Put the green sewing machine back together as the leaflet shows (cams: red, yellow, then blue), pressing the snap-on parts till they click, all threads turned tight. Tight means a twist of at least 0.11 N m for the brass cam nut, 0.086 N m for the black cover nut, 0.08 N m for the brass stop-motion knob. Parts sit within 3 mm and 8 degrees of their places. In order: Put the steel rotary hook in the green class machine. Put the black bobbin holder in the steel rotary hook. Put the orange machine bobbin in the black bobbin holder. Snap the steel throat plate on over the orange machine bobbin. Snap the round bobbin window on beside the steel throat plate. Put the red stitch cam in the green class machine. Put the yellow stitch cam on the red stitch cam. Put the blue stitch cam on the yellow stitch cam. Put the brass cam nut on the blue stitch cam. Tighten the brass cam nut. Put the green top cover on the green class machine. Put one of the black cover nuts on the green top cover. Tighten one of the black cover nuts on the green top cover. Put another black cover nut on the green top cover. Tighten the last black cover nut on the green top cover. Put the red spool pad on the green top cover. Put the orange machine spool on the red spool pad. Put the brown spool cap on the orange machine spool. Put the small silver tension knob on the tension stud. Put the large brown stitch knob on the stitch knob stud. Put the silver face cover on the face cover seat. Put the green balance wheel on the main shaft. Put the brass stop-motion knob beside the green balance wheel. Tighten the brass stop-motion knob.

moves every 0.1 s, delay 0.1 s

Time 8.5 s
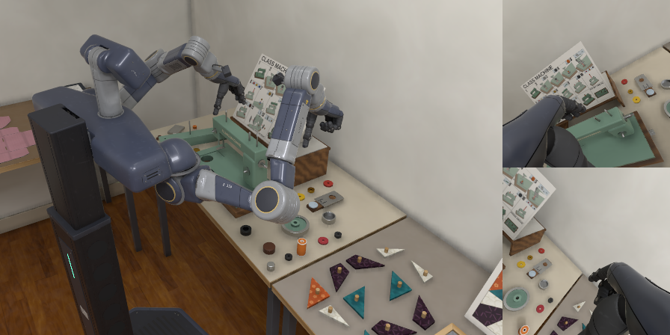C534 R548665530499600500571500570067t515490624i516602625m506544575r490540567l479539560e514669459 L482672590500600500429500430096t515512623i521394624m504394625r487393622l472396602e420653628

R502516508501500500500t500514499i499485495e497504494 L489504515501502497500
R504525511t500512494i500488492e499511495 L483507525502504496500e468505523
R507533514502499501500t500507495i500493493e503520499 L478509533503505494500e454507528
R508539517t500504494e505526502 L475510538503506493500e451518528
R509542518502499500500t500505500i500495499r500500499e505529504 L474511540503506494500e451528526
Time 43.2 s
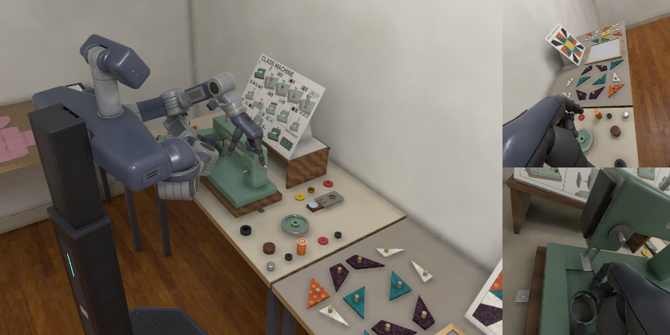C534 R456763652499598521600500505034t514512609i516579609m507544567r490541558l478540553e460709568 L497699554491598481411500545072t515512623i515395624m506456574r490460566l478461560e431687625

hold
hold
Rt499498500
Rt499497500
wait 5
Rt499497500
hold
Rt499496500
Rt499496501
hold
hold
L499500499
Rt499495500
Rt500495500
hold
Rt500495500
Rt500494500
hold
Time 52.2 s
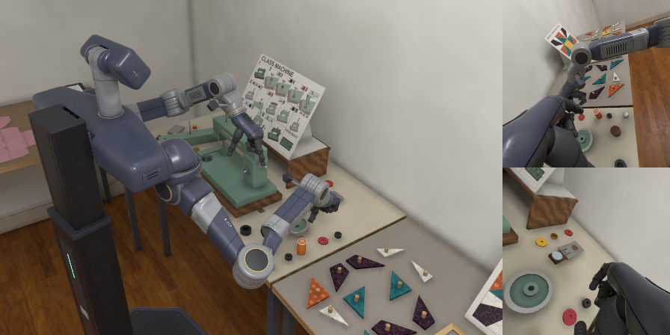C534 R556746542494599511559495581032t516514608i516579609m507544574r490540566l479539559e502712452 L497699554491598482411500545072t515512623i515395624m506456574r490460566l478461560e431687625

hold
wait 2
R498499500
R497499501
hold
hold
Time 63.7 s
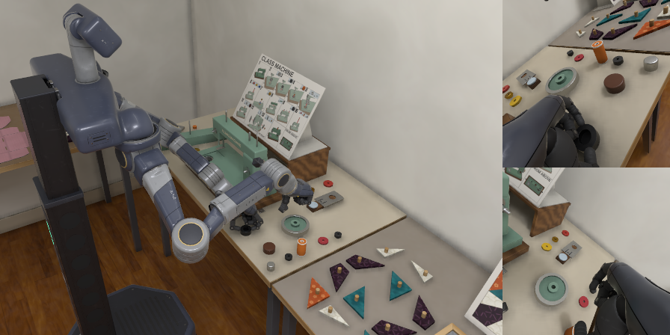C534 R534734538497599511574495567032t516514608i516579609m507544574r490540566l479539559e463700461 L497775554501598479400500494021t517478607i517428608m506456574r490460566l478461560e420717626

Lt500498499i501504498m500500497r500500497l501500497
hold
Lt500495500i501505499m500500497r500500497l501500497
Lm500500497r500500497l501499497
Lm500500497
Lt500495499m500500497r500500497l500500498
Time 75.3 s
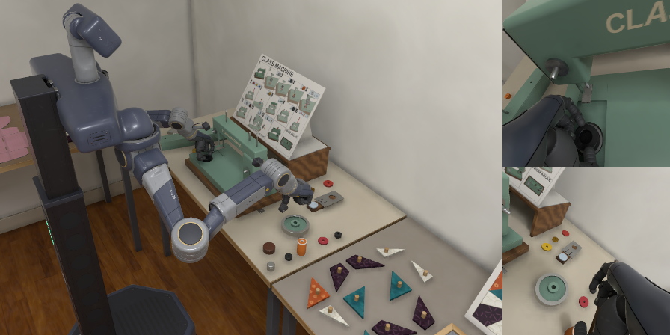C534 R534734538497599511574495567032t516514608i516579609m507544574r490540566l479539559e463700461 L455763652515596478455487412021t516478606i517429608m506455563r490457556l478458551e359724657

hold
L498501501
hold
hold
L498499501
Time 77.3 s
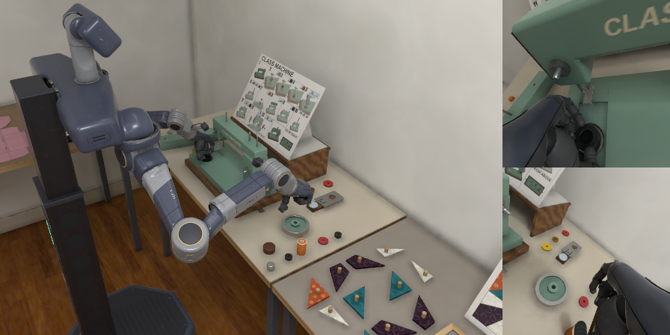C534 R534734538497599511574495567032t516514608i516579609m507544574r490540566l479539559e463700461 L455762652517597483455492411021t517478606i517429608m506455563r490457556l478458551e359724656

L498501500
hold
L499500500
hold
hold
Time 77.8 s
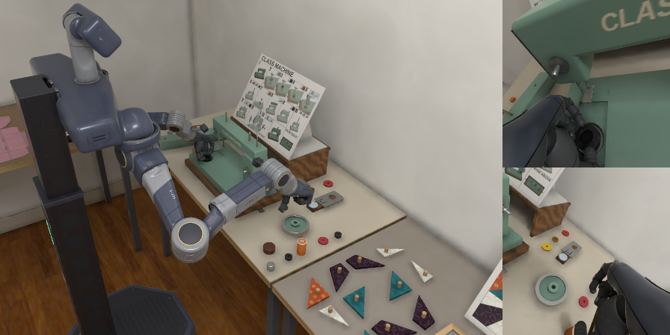C534 R534734538497599511574495567032t516514608i516579609m507544574r490540566l479539559e463700461 L455762652518597484455494411021t517478606i517429608m506455563r490457556l478458551e358725656

hold
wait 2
L500500500
L500500501
hold
L498499501
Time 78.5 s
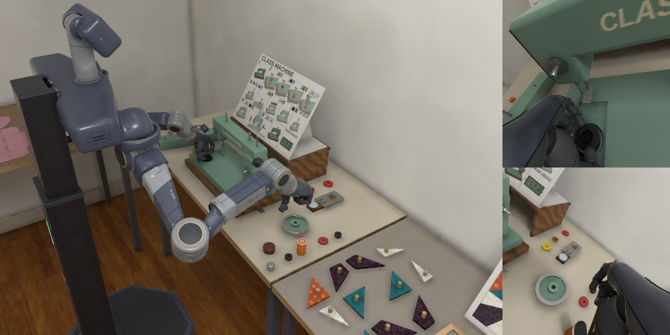C534 R534734539497599511574495567032t516514608i516579609m507544574r490540566l479539559e463700461 L456762652518597484454494411021t517478606i517429608m506455563r490457556l478458551e358725656

L497499501
hold
L498500500
L498500499
L498500498
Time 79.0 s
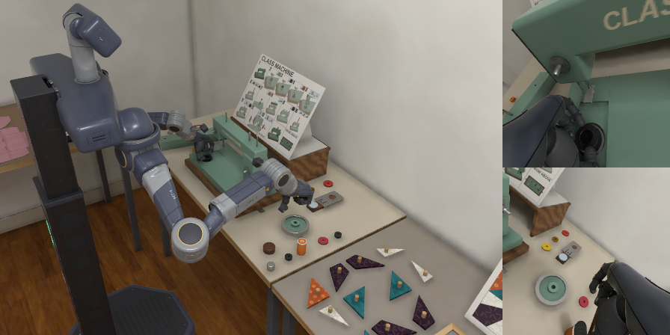C534 R534734538497599511574495567032t516514608i516579609m507544574r490540566l479539559e463700461 L455762652518597484455494411021t517478606i517429608m506455563r490457556l478458551e358725656

L499500498
L500500498
hold
L500499499
L501499500
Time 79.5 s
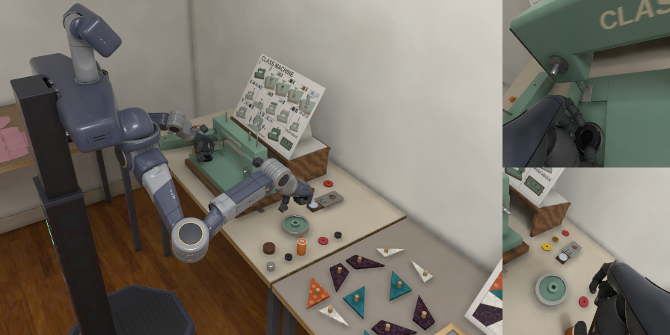C534 R534734539497599511574495567032t516514608i516579609m507544574r490540566l479539559e463700461 L455763652518597484455494411021t517478606i517429608m506455563r490457556l478458551e358725655

L500500501
L498501502
hold
L498501500
hold
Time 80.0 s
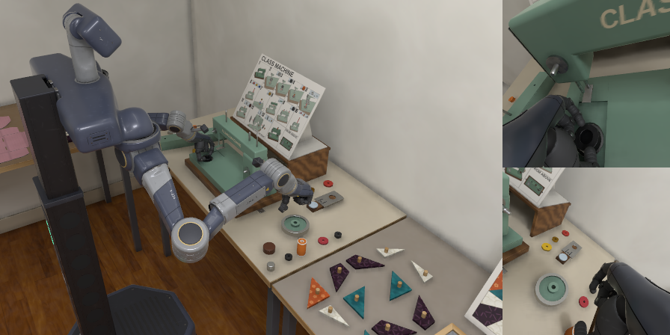C534 R534734538497599511574495567032t516514608i516579609m507544574r490540566l479539559e463700461 L455763652518597484454494411021t517478606i517429608m506455563r490457556l478458551e358725655

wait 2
L499499500
L499498500
L499496500
L499495500
L499495500
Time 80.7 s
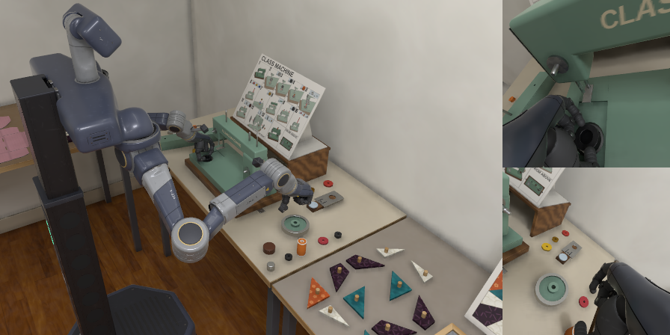C534 R534734538497599511574495567032t516514608i516579609m507544574r490540566l479539559e463700461 L455762652518597484455494411021t517478606i517429608m506455563r490457556l478458551e358725655

hold
hold
hold
L498499501502500500500
L498499501503500500500
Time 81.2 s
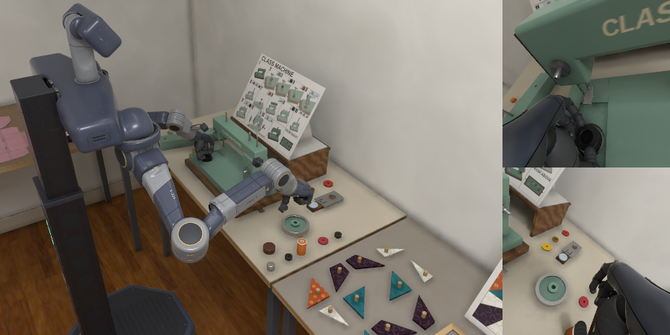C534 R534734538497599511574495567032t516514608i516579609m507544574r490540566l479539559e463700461 L455761652518597485454494411021t517478606i517429608m506455563r490457556l478458551e358725656

L498500500504500499500e501498503
L499502499504500499500e501498502
L499502501503500500500e501500500
hold
L498501500
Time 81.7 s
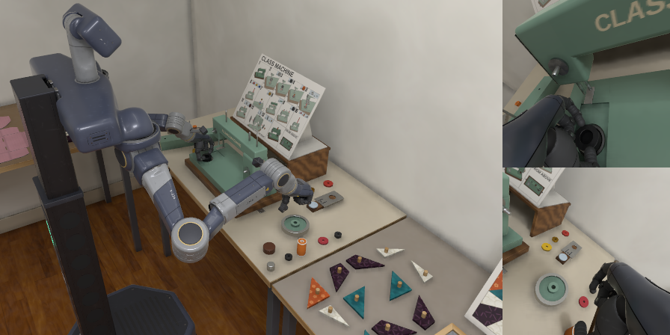C534 R534734538497599511574495567032t516514608i516579609m507544574r490540566l479539559e463700461 L455762652518598491454500411021t517478606i517429608m506455563r490457556l478458551e358724656

hold
hold
hold
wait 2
L500500501
hold
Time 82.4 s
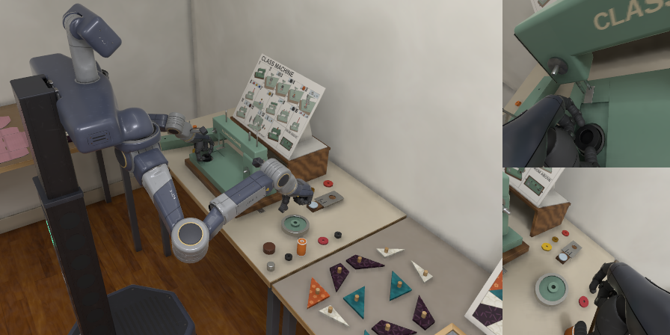C534 R534734538497599511574495567032t516514608i516579609m507544574r490540566l479539559e463700461 L455762652518598491454500411021t517478606i517429608m506455563r490457556l478458551e358724656

L500500501
L499500502t498496499i500506498
L498500502
L497500503
L496501502
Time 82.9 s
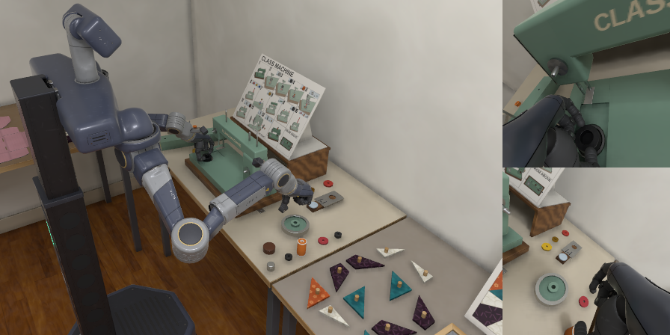C534 R534734538497599511574495567032t516514608i516579609m507544574r490540566l479539559e463700461 L455762652518598491454500411021t517478607i517430608m506455563r490457556l478458551e358724656

L496501501
L496501500
L497501499
L498501498
L499502498
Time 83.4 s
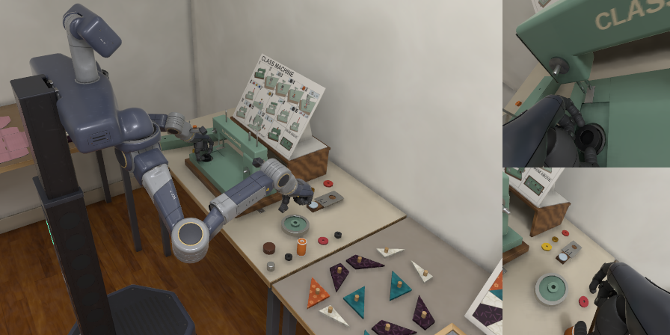C534 R534734538497599511575495567032t516514608i516579609m507544574r490540566l479539559e463700461 L455762652518598491454500411021t517478607i517430608m506455563r490457556l478458551e358724656

L500502498
L501501499
L501501500
L500501501
L499501501
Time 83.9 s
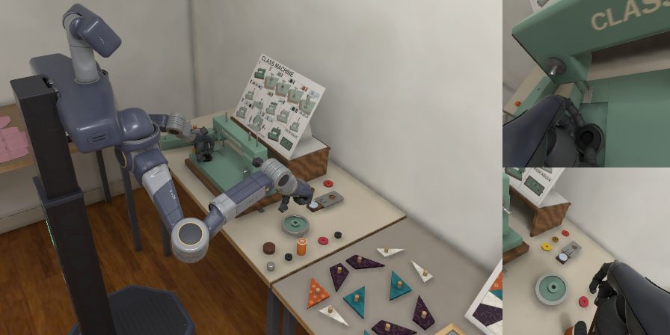C534 R534734538497599511574495567032t516514608i516579609m507544574r490540566l479539559e463700461 L455762652518598491454500411021t516478607i517430607m506455563r490457556l478458551e359725656

L497502502
hold
L497503501
hold
hold
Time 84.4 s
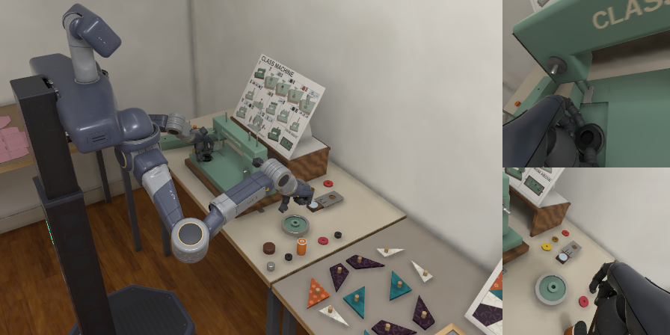C534 R534734538497599511574495567032t516514608i516579609m507544574r490540566l479539559e463700461 L455762652518598491454500411021t517478607i517430607m506455563r490457556l478458551e358725655

hold
L498501501
L498499501
L498496501
L499494500
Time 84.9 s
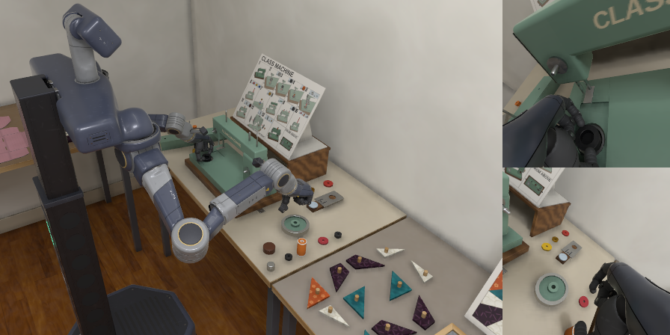C534 R534734538497599511574495567032t516514608i516579609m507544574r490540566l479539559e463700461 L455762652518598491454500411021t516478607i517430607m506455563r490457556l478458551e358725656

L499494499
L499495500
hold
hold
hold
L499500500499500498500
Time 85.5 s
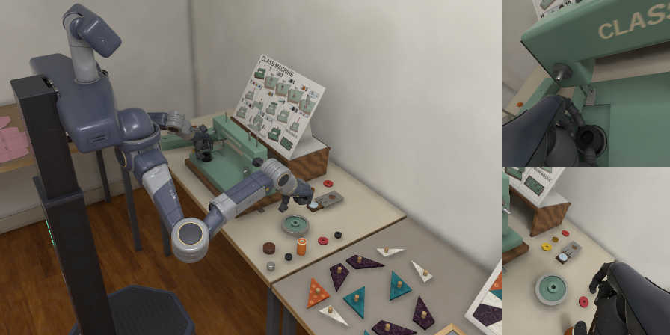C534 R534734538497599511574495567032t516514608i516579609m507544574r490540566l479539559e463700461 L455760652518598491454500411021t516478607i517430608m506455563r490457556l478458551e359724656

L499500500498500497500
L499500500497500495500e490500498
L499501500496500493500
L499501500496500492500t501495498i501505499
L499501500496500493500
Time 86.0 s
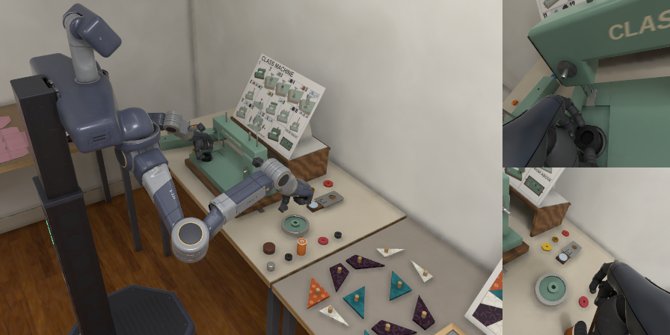C534 R534734538497599511574495567032t516514608i516579609m507544574r490540566l479539559e463700461 L455760652525596486454499411021t516478607i517429608m506455563r490457556l478458551e354725654

L499503500497500495500
L499504500
L499505500500500499500
L499505500
L499504500
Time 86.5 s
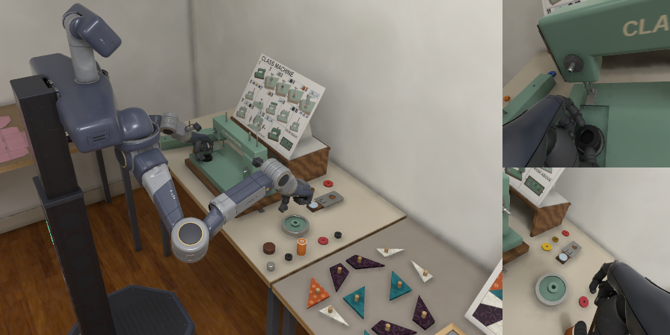C534 R534734538497599511574495567032t516514608i516579609m507544574r490540566l479539559e463700461 L456762652532593483454499411021t517478607i517429608m506455563r490457556l478458551e349726651

hold
hold
L499500500
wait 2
Lt500497499i500504499
Lt500499500i500501500
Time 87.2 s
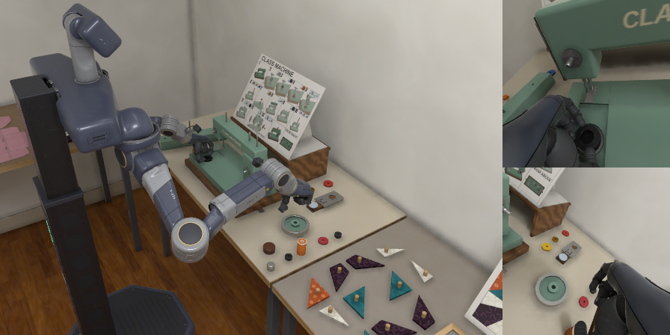C534 R534734538497599511574495567032t516514608i516579609m507544574r490540566l479539559e463700461 L456763652532593483454499411021t517478607i517429608m506455563r490457556l478458551e349727651

Lt500501500i500499500
Lt500503500i500498500
Lt499504500i500496500
Li500495500m500501504r500502504l501502502
Lt500502500m500502507r500501503l500501503
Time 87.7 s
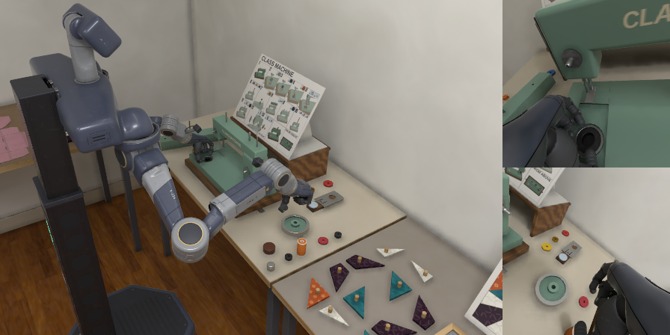C534 R534734538497599511574495567032t516514608i516579609m507544574r490540566l479539559e463700461 L456763652532593483454499411025t516481607i517426608m506455563r490457556l478458551e349727651

Li499499499m500502508r500502507l501502506
Lm500500506l500501504
Lm500499504r500500504
Lm500499503r500500502l500500502
Lr500500502
